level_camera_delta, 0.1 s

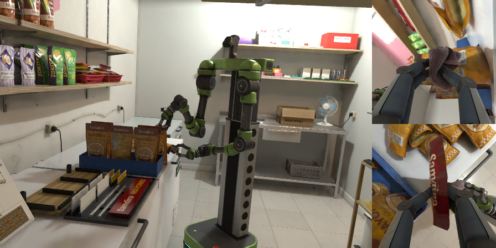R -141 388 2004, -29 91 31, 73 0 68, 0, tips 0 -6 147, 12 8 148, -12 10 149. L -39 537 2081, -95 -32 -1, -26 80 -54, 1, tips 0 12 145, 12 -7 147, -12 -5 147. Base. Camera 1477, 1 17 99, 100 -6 0

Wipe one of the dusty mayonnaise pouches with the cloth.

R501505500500500500500t500522488i500483493m500482492 L501500500499500501499t500478489i500520490m500518491 B500500500
